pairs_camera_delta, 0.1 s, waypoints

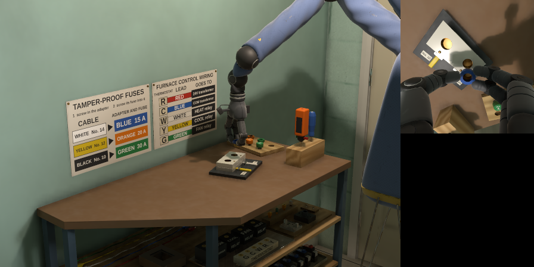R 145 39 2328, 1 96 29, -29 -28 92, 22, tips 0 -24 159, 15 20 160, -15 19 159. Camera 808, -1 -96 -29

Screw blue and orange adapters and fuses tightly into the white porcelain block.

position x=-9 y=+24 z=+8 rotation rx=+0.1 ry=+0.9 rz=-0.3 grip=-14 thumb thumb_x=+0 thumb_y=+4 thumb_z=-2 index index_x=+0 index_y=-3 index_z=-1 middle middle_x=+0 middle_y=-5 middle_z=-2
